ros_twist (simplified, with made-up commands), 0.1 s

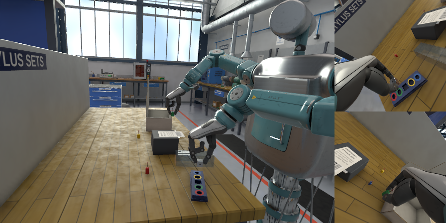R 439 -358 137, 0 0 -100, 99 -14 0, 3, tips 16 34 124, 16 58 125, 7 45 63. L 468 121 95, 0 0 -100, -95 31 0, 7, tips 15 -30 124, 16 -59 125, 6 -45 63. Base. Camera 699 646 365, -22 -95 -21, -98 21 5

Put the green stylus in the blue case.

right_twist: {linear: {x: 0.000, y: 0.000, z: 0.000}, angular: {x: 0.00, y: 0.00, z: 0.00}}
right_gripper: {position: 0.000}
right_thumb: {thumb_x: 0.000, thumb_y: 0.000, thumb_z: 0.000}
right_index: {index_x: 0.000, index_y: 0.000, index_z: 0.000}
right_middle: {middle_x: 0.000, middle_y: 0.000, middle_z: 0.000}
left_twist: {linear: {x: 0.000, y: -0.002, z: -0.033}, angular: {x: 0.00, y: 0.00, z: 0.00}}
left_gripper: {position: 0.000}
left_thumb: {thumb_x: 0.000, thumb_y: 0.000, thumb_z: 0.000}
left_index: {index_x: 0.000, index_y: 0.000, index_z: 0.000}
left_middle: {middle_x: 0.000, middle_y: 0.000, middle_z: 0.000}
cmd_vel: {linear: {x: 0.000, y: 0.000}, angular: {z: 0.00}}
